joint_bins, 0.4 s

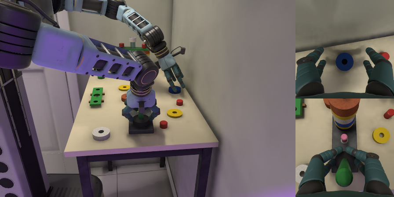R joints 88 55 -113 104 -70 47 -148, 441 -138 48, -3 50 -86, 100 7 0, 5, tips 19 -12 128, 19 9 126, -19 31 131, -19 -31 131. L joints 79 37 -100 92 -128 58 -25, 593 141 47, 50 -4 -87, -8 -100 0, 99, tips 18 58 131, 19 -58 131, -19 -58 131, -19 58 131. Torso joints 689. Base. Camera 467 -795 424, -1 90 -44, 100 1 0

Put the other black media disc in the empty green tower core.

130 129 129 130 128 129 130 129 128 104 131 128 153 132 128 150 131 128 105 131 128 128 128 128 128 128 128 228 128 128 128 128 128 128 128 128 128 128 128 128 128 128 128 128
